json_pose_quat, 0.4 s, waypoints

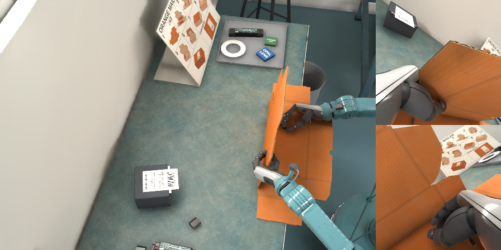R 505 -86 821, 53 81 -25, 84 -55 1, 8, tips 15 36 125, 21 59 126, 4 58 125. L 561 91 893, 2 -97 -23, -93 -10 34, 2, tips 15 -43 121, 21 -56 123, 5 -64 125. Base. Camera 577 889 2114, 18 -57 -80, -97 -23 -5
{"right": {"position": [0.505, -0.086, 0.821], "rotation": [0.285, -0.695, -0.380, -0.540], "gripper": 0.008, "thumb": [0.015, 0.036, 0.125], "index": [0.021, 0.059, 0.126], "middle": [0.004, 0.058, 0.125]}, "left": {"position": [0.561, 0.091, 0.893], "rotation": [0.508, 0.648, -0.440, 0.358], "gripper": 0.002, "thumb": [0.015, -0.043, 0.121], "index": [0.021, -0.056, 0.123], "middle": [0.005, -0.064, 0.125]}, "base": [0.000, 0.000, 0.000]}

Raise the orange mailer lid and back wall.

{"right": {"position": [0.506, -0.086, 0.809], "rotation": [0.286, -0.703, -0.379, -0.530], "gripper": 0.014, "thumb": [0.015, 0.035, 0.125], "index": [0.022, 0.059, 0.126], "middle": [0.002, 0.071, 0.130]}, "left": {"position": [0.594, 0.090, 0.898], "rotation": [0.590, 0.701, -0.309, 0.256], "gripper": 0.001, "thumb": [0.015, -0.043, 0.122], "index": [0.021, -0.056, 0.122]}}
